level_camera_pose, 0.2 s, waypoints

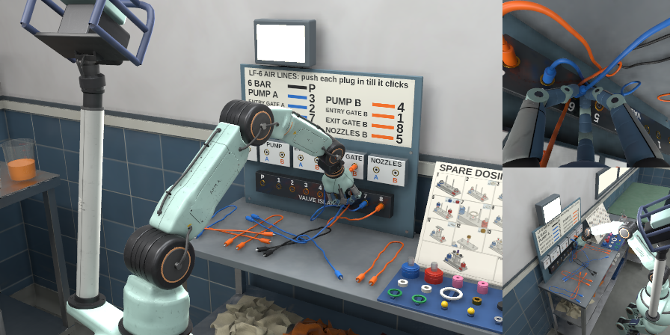R 265 710 1744, 26 82 50, -88 0 47, 4, tips 0 -20 144, 3 3 146, -6 1 147. Base. Camera 1677, -1 32 95, 100 3 0
R566678686526582550412500547004t500500500i500500500m500500500 B500500500

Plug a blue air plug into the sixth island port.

R567678687526583549411500546044t500530482i462478457m541479455
